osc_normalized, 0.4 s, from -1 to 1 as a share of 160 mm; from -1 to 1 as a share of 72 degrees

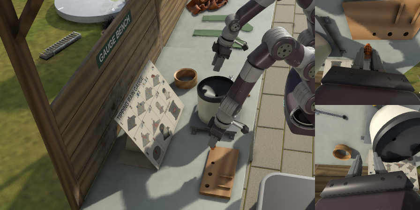R 461 -46 224, 33 10 -94, -32 95 -1, 35. L 407 326 119, 32 -6 -95, 21 98 1, 22. Base. Camera 178 1436 1274, 29 -71 -64, -95 -29 -11

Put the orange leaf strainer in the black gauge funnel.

[0.116, -0.530, 0.008, 0.008, 0.001, -0.175, 0.27, 0.059, -0.462, 0.434, 0.006, -0.003, -0.024, 0.73, 0.000, 0.000, 0.000]
